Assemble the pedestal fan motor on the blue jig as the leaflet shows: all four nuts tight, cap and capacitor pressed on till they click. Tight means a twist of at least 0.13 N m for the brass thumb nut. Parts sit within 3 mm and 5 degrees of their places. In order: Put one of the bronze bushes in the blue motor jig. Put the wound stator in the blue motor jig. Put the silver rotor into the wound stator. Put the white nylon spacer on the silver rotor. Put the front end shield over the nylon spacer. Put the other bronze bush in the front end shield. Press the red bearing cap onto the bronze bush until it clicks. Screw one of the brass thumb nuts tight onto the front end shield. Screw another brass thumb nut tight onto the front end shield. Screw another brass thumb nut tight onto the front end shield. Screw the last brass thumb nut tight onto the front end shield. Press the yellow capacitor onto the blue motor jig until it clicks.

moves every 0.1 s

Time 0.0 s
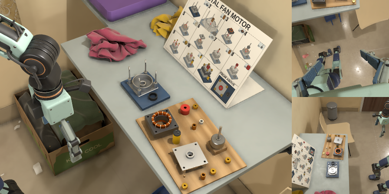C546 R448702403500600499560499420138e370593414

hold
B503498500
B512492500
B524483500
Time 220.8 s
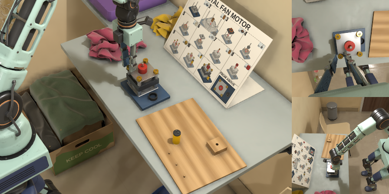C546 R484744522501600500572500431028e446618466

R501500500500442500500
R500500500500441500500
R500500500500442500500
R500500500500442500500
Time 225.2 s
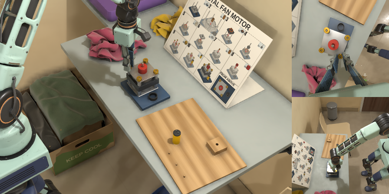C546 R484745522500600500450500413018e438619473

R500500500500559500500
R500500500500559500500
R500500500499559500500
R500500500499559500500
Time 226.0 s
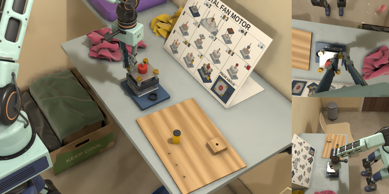C546 R485745522500600500424500565019e425624483

R500500500500532500500
R500500500500511500500
hold
hold
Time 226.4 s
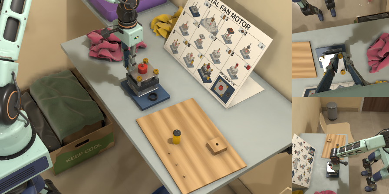C546 R485745522500600500438500578018e423625485

R499500500499500500510
R499500500499500500509
R500500500500500500500
hold
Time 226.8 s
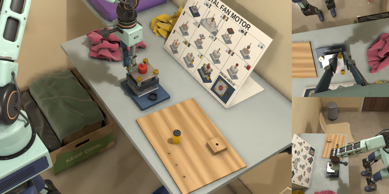C546 R485745522501600499438501578027e422626485

hold
hold
R500493500
R501486499500499500500
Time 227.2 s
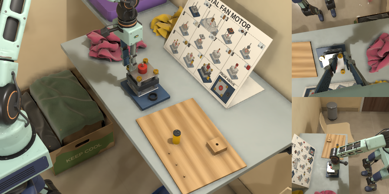C546 R485743522500600500438501578027e422625484

R504481493500494500500
R509480485500489500503
R517488473500481500500
R523499463500474500504
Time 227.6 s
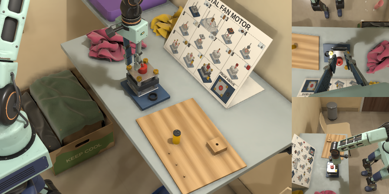C546 R490737513501600500422501562032e424620479

R527505457500470500500
R528506455500468500500
R527506456500467500500
R527507455499467500504
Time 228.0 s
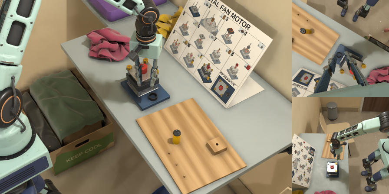C546 R502739494500600500402500519034e436616470

R527506455499467500500
R527506455500468500500
R527506456500468500503
R527507456500468500505
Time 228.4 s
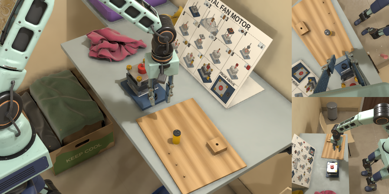C546 R514742475500600500405500470041e448615460

R528507456500469500500
R526507457500472500500
R522508462500481499500
R518509471500490499500
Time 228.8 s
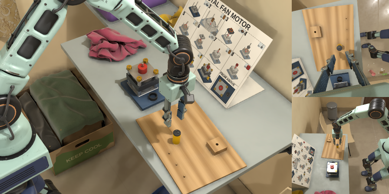C546 R525745457500600500421500439042e459617450

R511511484
R504513494
R500508499
R499503500500500500500
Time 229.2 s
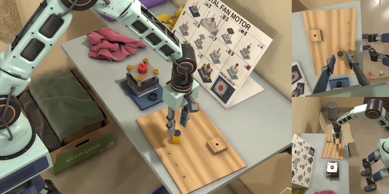C546 R526749455500600500422500438042e463620448

R500500500
hold
hold
R500505500
R500511500
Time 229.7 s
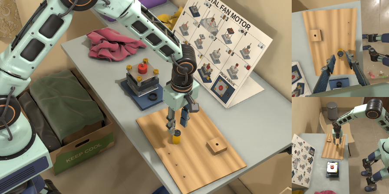C546 R526750455500600500422500438042e463620449

R500519500
R500522500
R500520500
R500513501
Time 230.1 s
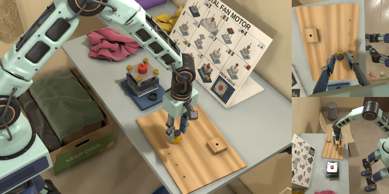C546 R526759455500600500422500438042e467625450

R500507500
R500502500
hold
R500500500500500500490
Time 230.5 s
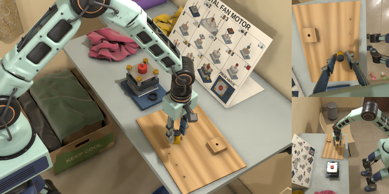C546 R526761455500600500422500438042e468626450

hold
R500501500
hold
R500500500500500500468
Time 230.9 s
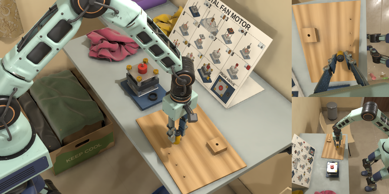C546 R526761455500600500422500438032e468626450

hold
hold
hold
hold
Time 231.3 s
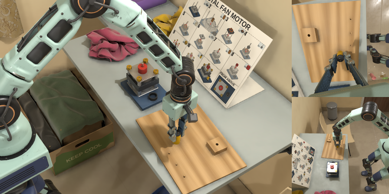C546 R526761455500600500422500438025e468626450

hold
R500494500
R499489502
R496486510500501500500
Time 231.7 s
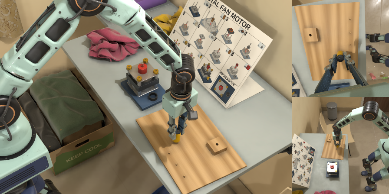C546 R526758455500600500422500438025e467624450

R492486520500502500500
R488489532499504500500
R484492541500505500500
R483494544500505500500
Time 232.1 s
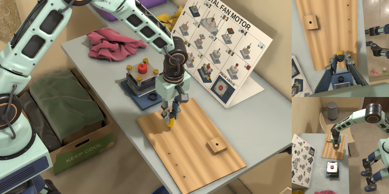C546 R520753470500600500418500443025e460622456

R482494545500505500500
R482494546500505501500
R482494545500505501500
R483494544501506500500
